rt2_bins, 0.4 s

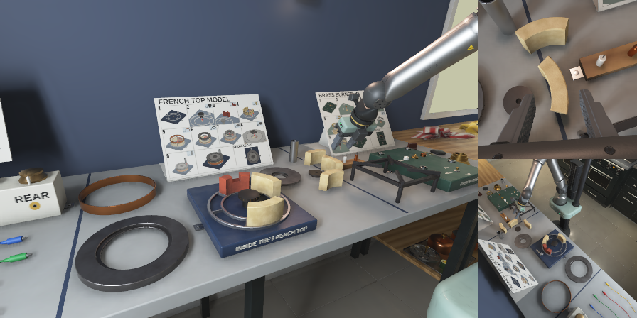R 582 -17 979, 56 -13 -82, -22 -97 0, 48. Base. Camera -44 668 1236, 85 -39 -34, -42 -91 1

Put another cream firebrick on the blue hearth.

0 141 125 84 128 128 128 144 128 128 128
